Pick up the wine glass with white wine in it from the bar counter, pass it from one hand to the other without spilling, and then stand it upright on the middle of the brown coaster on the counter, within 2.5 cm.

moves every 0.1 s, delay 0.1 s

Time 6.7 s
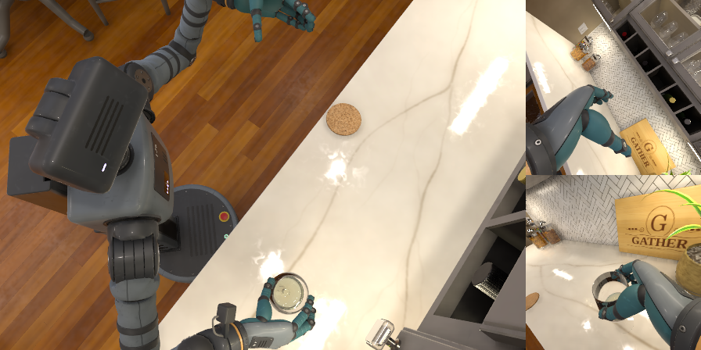C573 R511692245532567567590500457070t516507626i521591627m504593625r488592622l472593608e436712202 L509658375539496408408496461096t515512623i521394624m504394625r487393622l472396602e441721403

Ri500496500
Rt500514500i500495500m500491500r500498500l500499501
Ri500495500m500490500
R499497500t500515499i500495500r500498500l500498501 L499500497501501500500
R499493501 L501501492503501500500
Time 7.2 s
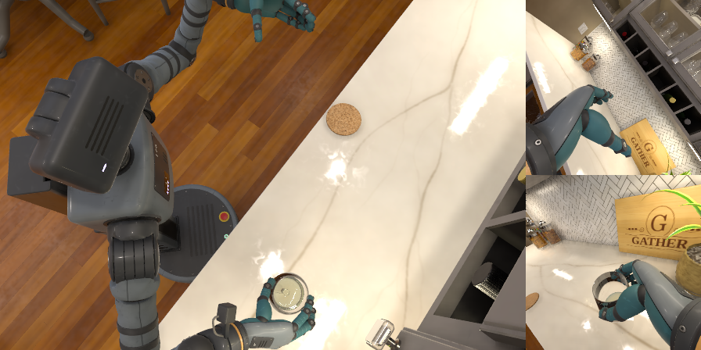C573 R512692245532567567590500457069t515507626i521589627m504592625r488590622l473592608e436712202 L510658375539496408408496461096t515512623i521394624m504394625r487393622l472396602e441721403

R500488502 L504502484505502501500
R501483505t501516499i500495500m501489499r500498500l500499500 L506502477507504501500
R503478511500498500500 L509503469510505501500
R505477518500496500500 L512504462512506502500
R509479527501495500500t501517499i500494500m501488499r500497500l500499500 L514504456514507502500
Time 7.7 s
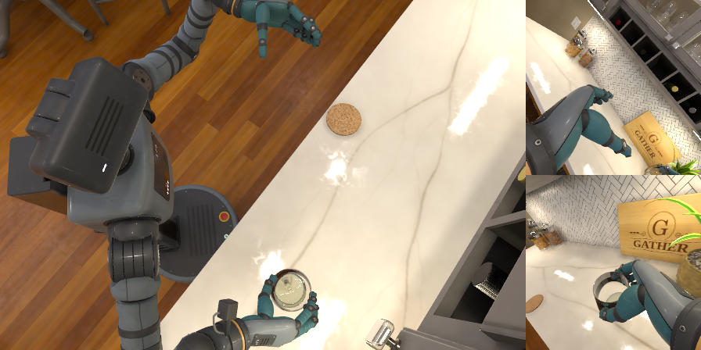C573 R513683250529567568592500460069t515507625i521589627m504592625r488589622l473589609e442701197 L514660360531512406405500469096t515512623i521394624m504394625r487393622l472396602e446715406

R512481534501494500500 L516504453515508502500e533476497
R514484540500493499500 L516505451516508503500e540476490
R516488543500492499500 L515506450516508503500
R515492543501492500500 L514506450515508502500
R514493540501493499500 L512507451515508502500
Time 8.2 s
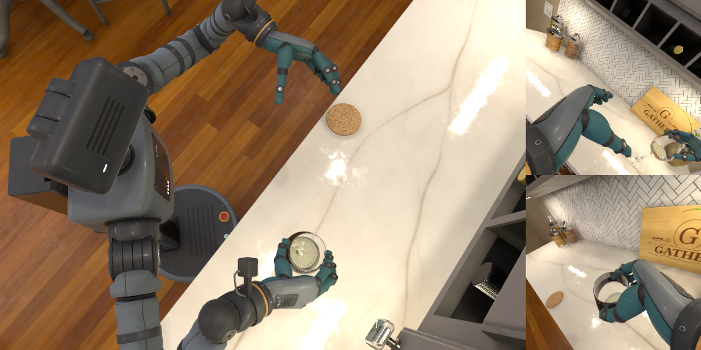C573 R521676269521567571596501472068t515507625i521588626m504592625r488588622l473588609e450673196 L522664336517538409402502483096t515512623i521394624m504394625r487393622l472396602e466702400

R512495536500494499500e518461511 L509509456514507502500
R510497531500495499500e519470513 L506509462512506502500
R507498525501496499500e515477512 L503508469509504501500
R505498519501497499500 L501506477507503501500
R503498513 L500504485505503501500
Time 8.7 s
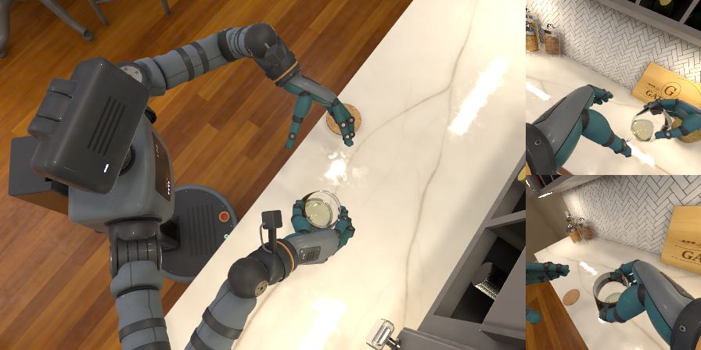C573 R527675287513567573598500482068t515507625i521588626m504592625r488588622l473588609e458657202 L527670314504559420400500495096t515512623i521394624m504394625r487393622l472396602e479694389

R501498508500499500500 L499503491503502500500
hold
R499499501
hold
Rt501519499m500488499l500499500
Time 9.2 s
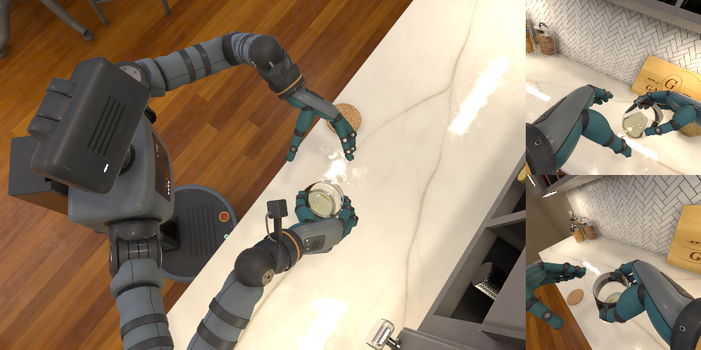C573 R528675289513567573598500483068t515507625i521588626m504592625r488588622l473588609e459655203 L527671311503561421400500497096t515512623i521394624m504394625r487393622l472396602e480693387

hold
hold
hold
R498499501 L497499502
hold
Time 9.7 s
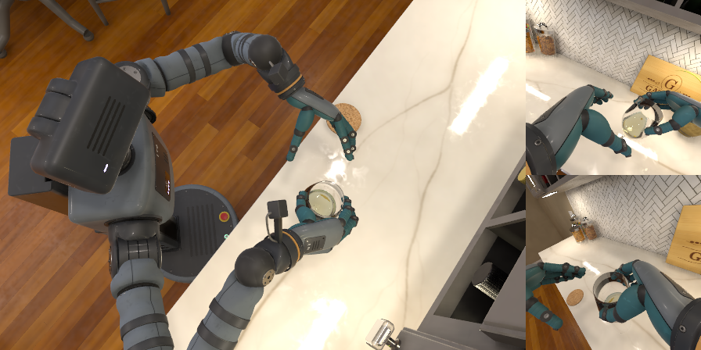C573 R528675289513567573598500483068t515507625i521588626m504591625r487588622l473587609e459655203 L527671311503561421400500497096t515512623i521394624m504394625r487393622l472396602e480693388

hold
hold
L499502498
L500505495501500500500
L500509489
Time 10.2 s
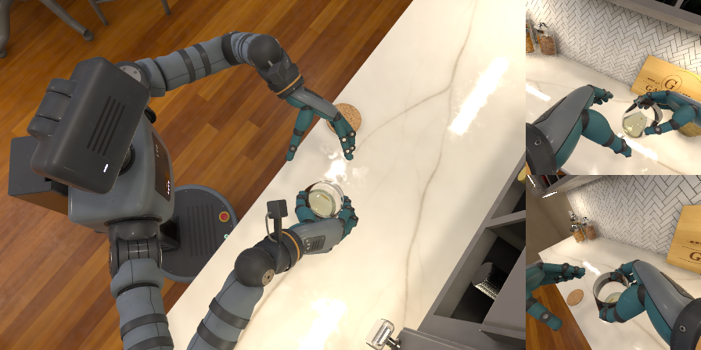C573 R528675289513567573598500483068t515507625i521588626m504591625r487588622l473587609e459655203 L527672310503562421400500497096t515512623i521394624m504394625r487393622l472396602e480694387

L500513484501500500500
L501517479502500499500
L501519475503500499500
L500518476
L500515478
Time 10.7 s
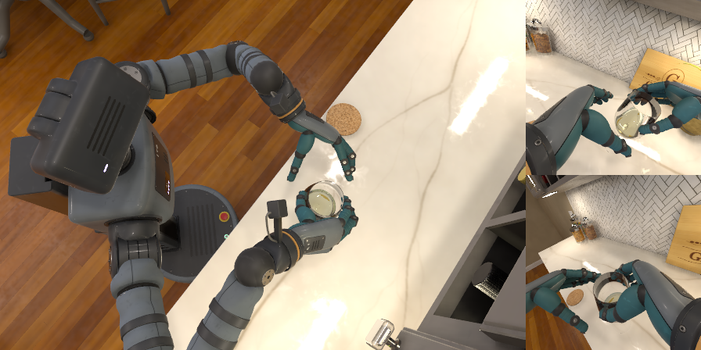C573 R528675289513567573598500483068t515507625i521588626m504591625r487588622l473587609e459655203 L528681298503565424400501497096t515512623i521394624m504394625r487393622l472396602e483697380

L500512483
L499509487t500498501i500502501m500503500r500503500l500502501
L499505492t500496501m500501500
L499503495t500489503i500505502m500503501r500503500
Lt500497501i500502501m500501500
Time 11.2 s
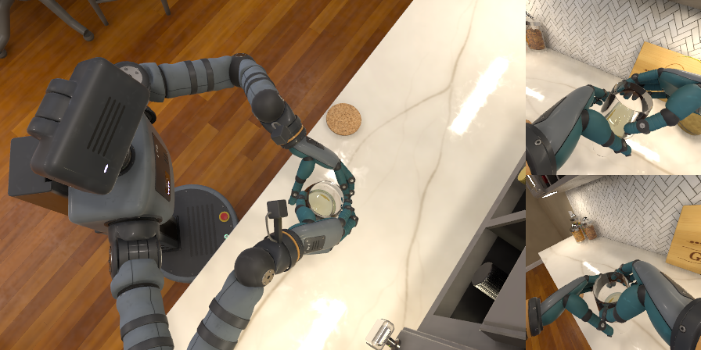C573 R528675289513567573598500483068t515507625i521588626m504591625r487588622l473587609e460655203 L529686291503565424400501497096t515509624i521396625m504395625r488396622l472398603e484699376

Lt500501500i500501500m500502500
L498499501t500503499i500500499r500503500
Li500506500m500506500r500508500l500504502
Ri499494500m501488499 Lt500501500i500511500m500512500r500512500l500507503
Li500512500m500512500r500512500
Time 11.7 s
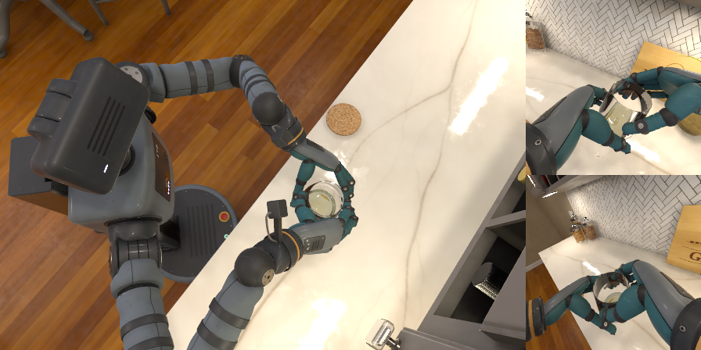C573 R528675289513567573598500483068t515507625i521588626m504591625r487588622l473587609e460655203 L529686291503565424400501497090t515508624i521404626m504402626r488404622l472401605e484699375

Li500504500m500510500r500505500l500504502
Li500499500r500504500l501506503
Lt500495502i500503501m500499500r500503500l501507503
Lt500487503i500508501m500500499
Lt500479503i500512500m500502499r500502500
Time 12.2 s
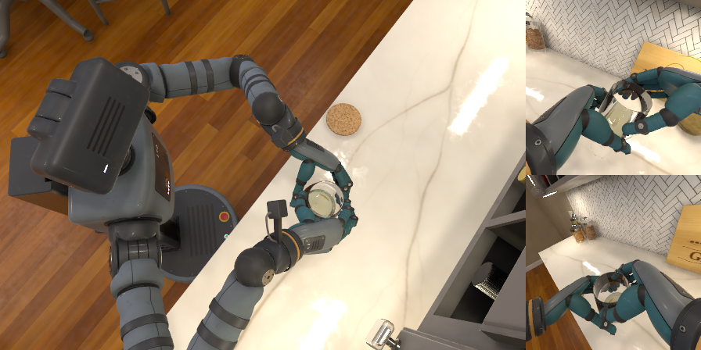C573 R528675289513567573598501483068t515507625i520588626m504591625r487588622l473587609e460655203 L529686291503565424400501497082t515506625i521408626m504410626r488412622l473410609e484699375

Lt500479503i500512500m500504500
Lt501481502i499513500m500504500r500501500l500501500
Li499515500m500505500
hold
hold
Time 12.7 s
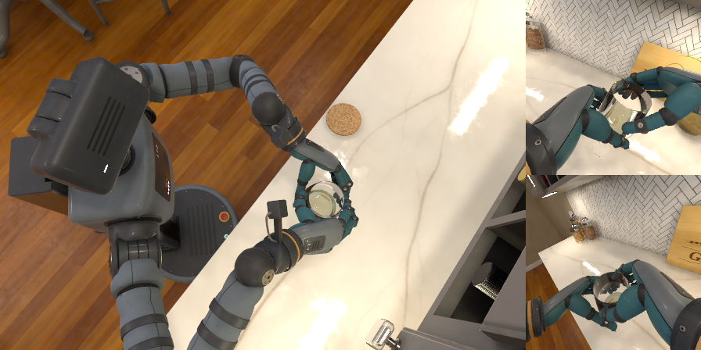C573 R528675289513567573598500483068t515507625i520588626m504591625r487588622l473587609e460655203 L528686291503565424400501497076t515501626i521408625m504411625r488414622l473412609e484699375

Rt500514499i500495500m501491499
Rt500505500i500498500m500497500r500499500
Rt500499500i500501500m500501500r500501500
Rt500499500i500502500m500501500r500502500l500502500
Rt500498500i500502500m500502500r500502500l500503500
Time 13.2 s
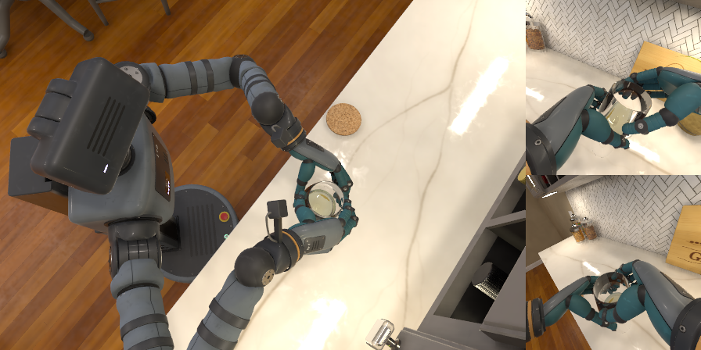C573 R528675289513567573598500483072t515505625i520589626m503593625r487589622l473588609e460655203 L529686291503565424400501497076t515501626i521409625m504411625r488414622l473412609e484699375

R498500501t500498500i500502500m500502500r500503500l500503500
Rt500497500i500502500m500503500r500503500
Ri500501500m500502500l500501500
Rt500497500i500502500r500505500l500504498
Rt500497500i500503500l500507497
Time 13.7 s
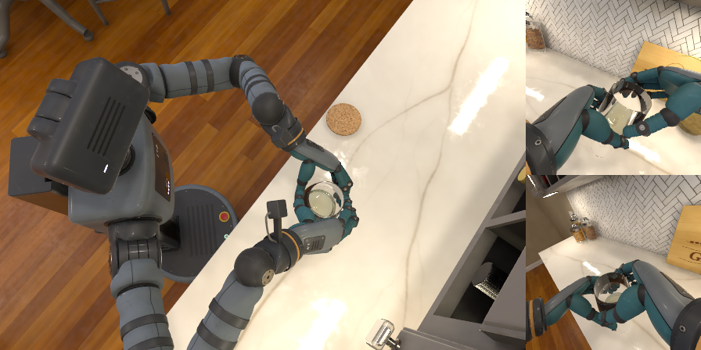C573 R528675289513567573598500483077t515502625i520592626m503596625r487593622l472591609e459655203 L529686291503565424400501497076t515501626i521409625m504411625r488414622l473412609e484700375

Rt500495500i500506500m501502500r500506500l500508497
R498498498t500490499i500508500m501508500r500509500l499510496
R497496493t500489498i500510498m500510500r500510500l500508496
R496492486i500508498m500508500l500506497
R494489479
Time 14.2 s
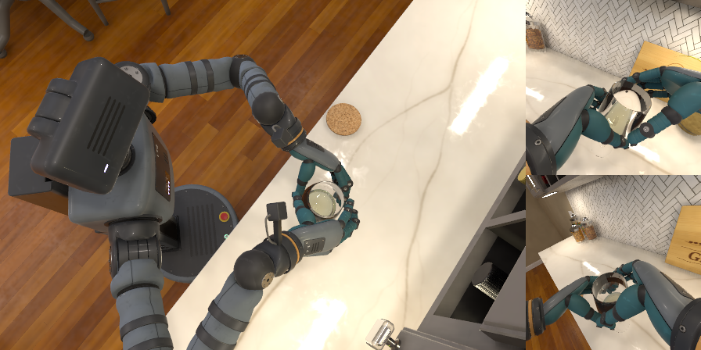C573 R528674286513567573598500483096t515490624i521602625m504604626r487605622l472601604e458657201 L529686291503565424400501497076t515501626i521409625m504411625r488414622l473412609e484700375

R490486471
R487484466 L499499502500499500500
R485485465 L499499504
R484487468 L500499507500498500500
R485489475 L502499512499496500500
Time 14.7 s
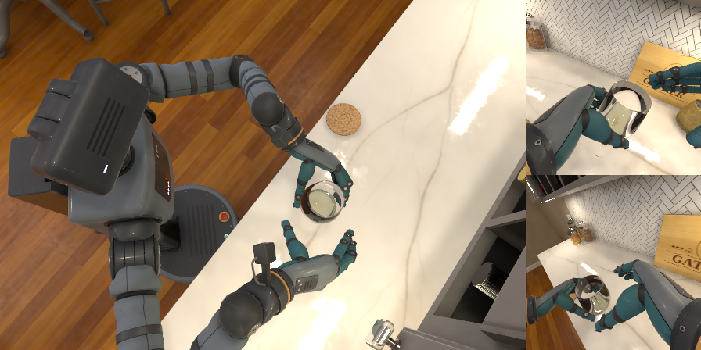C573 R522666269513566574598500482096t515488623i521606624m504606626r487606622l472604602e450671196 L529686292504565424400501496076t515501626i521409625m504411625r488414622l473412609e484700376

R487492481 L504499518499494500500
R490495488 L506499524500492500500
R493497494 L508500529500491500500
R496498498 L510500535499489500500
L512499540499487499500
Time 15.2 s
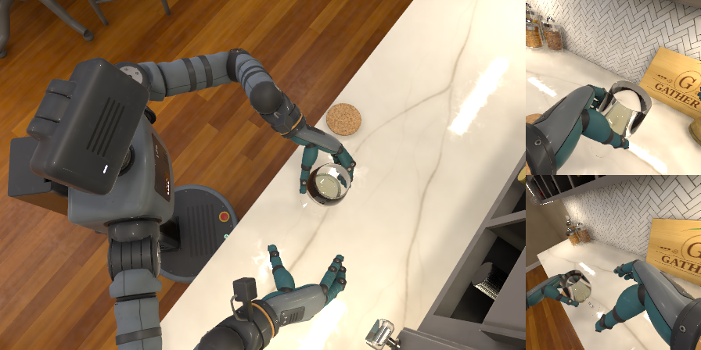C573 R517663261513567573598500483096t515488623i521606624m504606626r487606622l472604602e449675195 L533686304514564425402500482076t515501626i521409625m504411625r488414622l473412609e480701383

L513499543499485499500
L514501545500484500500
L514501546500484500500
L514502546499484500500t502484502e488499517
L514503546499484500500
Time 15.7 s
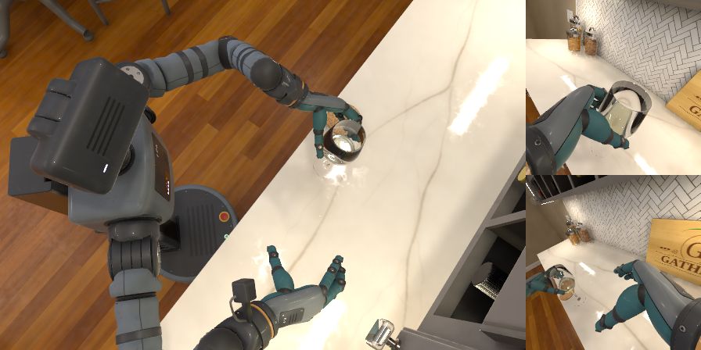C573 R517663261513567573598500483096t515488623i521606624m504606626r487606622l472604602e449676195 L543687331538563432413500451076t515501626i521409625m504411625r488414622l473412609e473702393

L514503546499484500500
L514505544499484500500
L513508542500485499500
L511510537500487499500
L509511532499489500500
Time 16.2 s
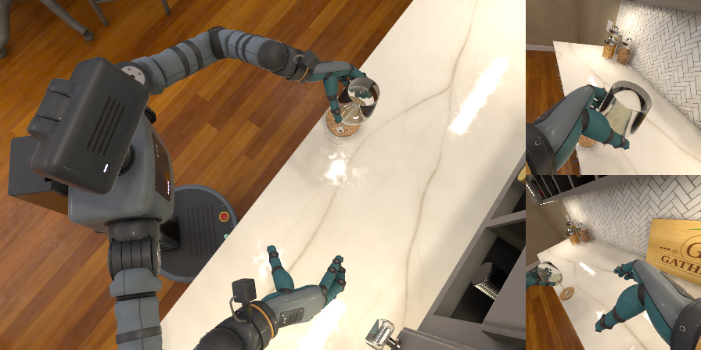C573 R517663261513567573598500483096t515488623i521606624m504606626r487606622l472604602e449676195 L551690353555562444428500430077t515501626i521409625m504411625r488414622l473412609e467703399

L507513525499492500500
L505515519
L503515511e492504505
L501513506
L499510503
